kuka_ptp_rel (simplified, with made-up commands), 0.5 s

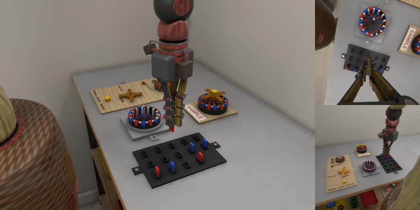R joints -9 3 35 111 -2 30 66, 456 62 100, 0 -2 -100, 82 57 -1, 4. Torso joints 261. Camera 335 -479 471, 13 85 -51, 99 -16 -1

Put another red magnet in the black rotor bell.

PTP_REL {A1 -17.03, A2 0.48, A3 -0.19, A4 -0.65, A5 -0.27, A6 0.56, A7 -14.88}
GRIP(0.0)
